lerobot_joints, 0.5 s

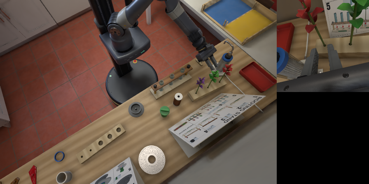R joints -45 51 88 -107 33 -48, 573 348 944, 84 10 -54, 12 -99 0, 22. Torso joints 531. Base. Camera 820 -246 1815, -39 14 -91, 53 84 -10
{"j1.pos": -44.9, "j2.pos": 50.9, "j3.pos": 88.5, "j4.pos": -106.6, "j5.pos": 33.0, "j6.pos": -47.7, "grip.pos": 20, "t1.pos": 530.6, "forward.pos": 0.0, "left.pos": 0.0, "turn_left.pos": 0.0}

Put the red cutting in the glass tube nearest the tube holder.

{"j1.pos": -44.1, "j2.pos": 52.5, "j3.pos": 85.6, "j4.pos": -107.0, "j5.pos": 32.3, "j6.pos": -48.7, "grip.pos": 20, "t1.pos": 530.6, "forward.pos": -0.2, "left.pos": 0.0, "turn_left.pos": 0.0}
